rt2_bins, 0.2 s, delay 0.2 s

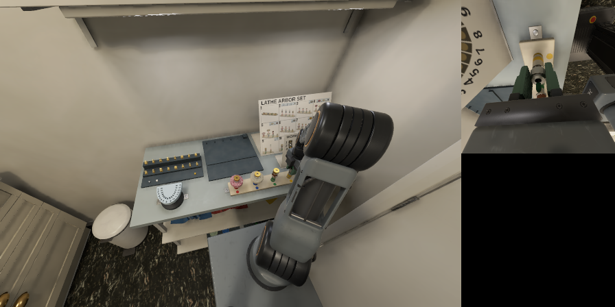R 358 -238 78, 0 0 -100, -100 -6 0, 26. Base. Camera 16 147 664, 65 -16 -75, -24 -97 0

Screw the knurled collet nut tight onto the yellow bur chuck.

0 128 128 128 129 129 46 255 128 128 128
